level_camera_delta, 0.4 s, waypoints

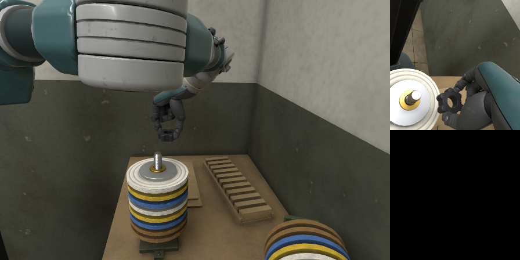R -60 234 590, 0 100 0, -87 0 50, 19, tips 16 23 124, 16 69 125, 6 45 63, -10 43 56, -22 42 51. Base. Camera 527, 1 36 93, 100 -4 0

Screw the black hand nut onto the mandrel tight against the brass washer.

R503498468499500500486t503531489i504468487m500500500r500500500l500500500 B500500500
